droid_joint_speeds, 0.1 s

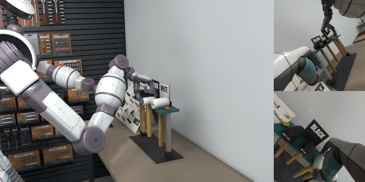R joints 53 7 -31 113 -8 -103 20, 721 -41 302, 16 -23 -96, 99 6 15, 41, tips 22 16 153, 22 99 155, 9 56 78. L joints 59 75 -69 115 143 1 -75, 646 258 202, 43 -37 -82, -63 53 -57, 20, tips 22 -38 153, 30 -78 155, 6 -78 155. Torso joints 512. Base. Camera 114 -1455 693, 35 91 -22, 93 -37 -4

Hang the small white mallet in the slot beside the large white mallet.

[0.19, 0.18, -0.19, -0.12, 0.23, 0.04, 0.25, 0.78, 0.000, 0.000, 0.000, 0.000, 0.000, 0.000, 0.000, 0.000, 0.000, 0.01, 0.00, 0.00, 0.00, 0.00, 0.00, 0.00, 0.84, 0.000, 0.000, 0.000, 0.000, 0.000, 0.000, 0.000, 0.000, 0.000, -0.002, 0.000, 0.000, 0.00]
